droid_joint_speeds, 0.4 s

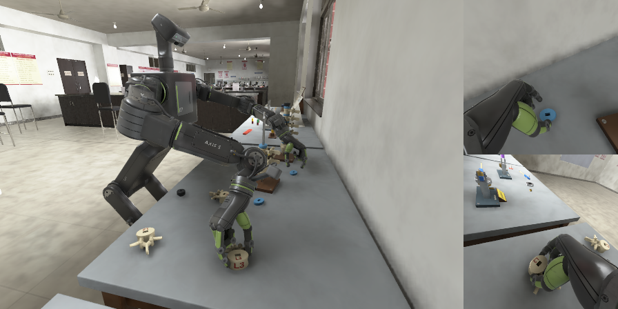R joints 75 59 -98 75 54 -93 163, 476 -558 23, 28 -24 -93, -68 -73 -2, 25, tips 15 18 124, 14 73 125, 7 44 67, -9 40 59, -21 40 54. L joints 72 24 -88 77 52 -42 69, 610 11 41, -2 -40 -92, -100 7 0, 27, tips 15 -18 124, 15 -77 125, 6 -44 75, -10 -40 66, -22 -39 59. Torso joints 381. Base. Camera 565 -941 391, -24 92 -31, 97 25 -1

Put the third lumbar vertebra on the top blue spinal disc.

[0.12, 0.09, 0.04, 0.19, -0.03, -0.15, -0.07, 0.89, 0.000, 0.000, 0.000, 0.000, 0.000, 0.000, 0.000, 0.000, -0.009, 0.000, 0.002, -0.005, -0.002, 0.000, -0.006, 0.00, 0.00, 0.00, 0.00, 0.00, 0.00, 0.00, 0.71, 0.000, 0.000, 0.000, 0.000, 0.000, 0.000, 0.000, 0.000, 0.000, 0.000, 0.000, 0.000, 0.000, 0.000, 0.000, 0.000, 0.000, 0.000, 0.000]
